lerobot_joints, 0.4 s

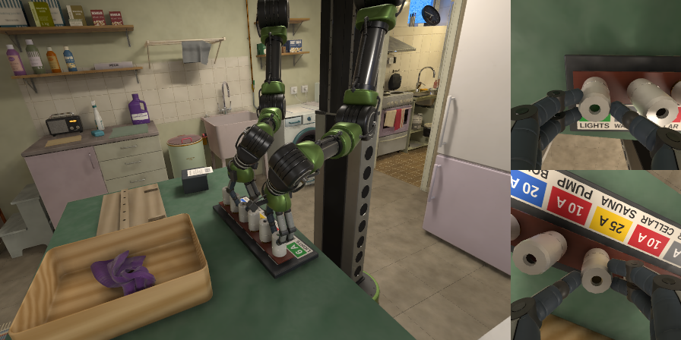R joints -41 18 72 -38 -104 -74, 481 35 95, 0 -1 -100, -33 94 -1, 28, tips 0 -24 145, 12 21 146, -12 23 146. L joints 11 11 82 38 -107 74, 510 236 95, 0 0 -100, -22 -97 0, 28, tips 0 23 144, 12 -22 146, -12 -22 146. Torso joints 817. Base. Camera 902 685 529, -55 -74 -38, -78 62 -7
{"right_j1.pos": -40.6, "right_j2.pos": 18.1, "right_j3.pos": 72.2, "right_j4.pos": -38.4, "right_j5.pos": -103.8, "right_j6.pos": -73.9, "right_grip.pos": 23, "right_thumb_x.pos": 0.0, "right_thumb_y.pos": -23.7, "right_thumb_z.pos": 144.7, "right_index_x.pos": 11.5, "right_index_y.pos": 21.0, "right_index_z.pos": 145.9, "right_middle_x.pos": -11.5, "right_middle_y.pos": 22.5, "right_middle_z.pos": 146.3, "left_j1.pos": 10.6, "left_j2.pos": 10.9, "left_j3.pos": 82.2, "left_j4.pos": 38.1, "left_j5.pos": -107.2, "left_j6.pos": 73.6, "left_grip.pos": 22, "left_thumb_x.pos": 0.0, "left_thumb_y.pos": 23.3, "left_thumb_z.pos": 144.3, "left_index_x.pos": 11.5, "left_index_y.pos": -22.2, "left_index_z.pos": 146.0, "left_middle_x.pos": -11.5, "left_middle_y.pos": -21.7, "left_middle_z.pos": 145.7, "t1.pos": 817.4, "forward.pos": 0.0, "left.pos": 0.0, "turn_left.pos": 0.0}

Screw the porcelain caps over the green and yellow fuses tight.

{"right_j1.pos": -41.0, "right_j2.pos": 14.1, "right_j3.pos": 78.5, "right_j4.pos": -40.1, "right_j5.pos": -93.7, "right_j6.pos": -89.7, "right_grip.pos": 27, "right_thumb_x.pos": 0.0, "right_thumb_y.pos": -27.2, "right_thumb_z.pos": 144.7, "right_index_x.pos": 11.5, "right_index_y.pos": 24.1, "right_index_z.pos": 146.1, "right_middle_x.pos": -11.5, "right_middle_y.pos": 25.6, "right_middle_z.pos": 146.5, "left_j1.pos": 11.3, "left_j2.pos": 7.5, "left_j3.pos": 86.9, "left_j4.pos": 40.1, "left_j5.pos": -97.1, "left_j6.pos": 88.3, "left_grip.pos": 26, "left_thumb_x.pos": 0.0, "left_thumb_y.pos": 27.0, "left_thumb_z.pos": 144.5, "left_index_x.pos": 11.5, "left_index_y.pos": -25.8, "left_index_z.pos": 146.4, "left_middle_x.pos": -11.5, "left_middle_y.pos": -24.5, "left_middle_z.pos": 146.0, "t1.pos": 817.4, "forward.pos": 0.1, "left.pos": -0.2, "turn_left.pos": 0.0}
